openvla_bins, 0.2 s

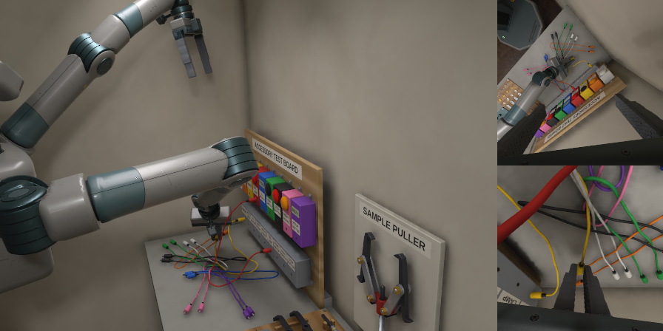R -112 248 1481, 6 59 80, -100 6 3, 13. L -156 -304 1364, 28 94 21, 28 -29 92, 128. Base. Camera 1572, -6 -96 -28

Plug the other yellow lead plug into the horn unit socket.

131 106 120 131 155 136 0 128 128 128 128 128 128 255 128 128 128
